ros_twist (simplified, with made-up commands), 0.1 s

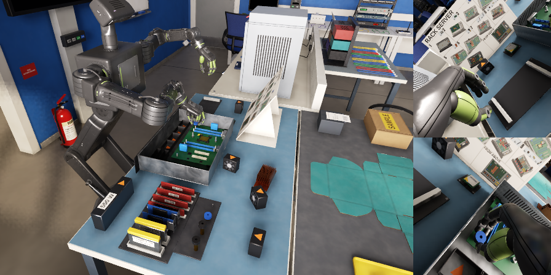R 394 90 40, 1 9 -100, 98 21 2, 14, tips 10 32 123, 24 61 125, 6 62 125, -10 41 58, -21 40 52. L 350 404 192, 0 -1 -100, -96 26 0, 23, tips 15 -28 124, 24 -66 126, 6 -66 125, -10 -40 66, -21 -40 59. Base. Camera 787 -1040 745, -23 80 -56, 95 30 3

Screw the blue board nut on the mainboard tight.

right_twist: {linear: {x: 0.000, y: -0.007, z: 0.009}, angular: {x: -0.05, y: 0.14, z: -1.25}}
right_gripper: {position: 0.001}
right_thumb: {thumb_x: 0.000, thumb_y: 0.000, thumb_z: 0.000}
right_index: {index_x: 0.000, index_y: 0.000, index_z: 0.000}
right_middle: {middle_x: 0.000, middle_y: 0.000, middle_z: 0.000}
right_ring: {ring_x: 0.000, ring_y: 0.000, ring_z: 0.000}
right_little: {little_x: -0.006, little_y: 0.010, little_z: -0.008}
left_twist: {linear: {x: 0.000, y: 0.000, z: 0.000}, angular: {x: 0.00, y: 0.00, z: 0.00}}
left_gripper: {position: 0.024}
left_thumb: {thumb_x: 0.000, thumb_y: 0.000, thumb_z: 0.000}
left_index: {index_x: 0.000, index_y: 0.000, index_z: 0.000}
left_middle: {middle_x: 0.000, middle_y: 0.000, middle_z: 0.000}
left_ring: {ring_x: 0.000, ring_y: 0.000, ring_z: 0.000}
left_little: {little_x: 0.000, little_y: 0.000, little_z: 0.000}
cmd_vel: {linear: {x: 0.000, y: 0.000}, angular: {z: 0.00}}
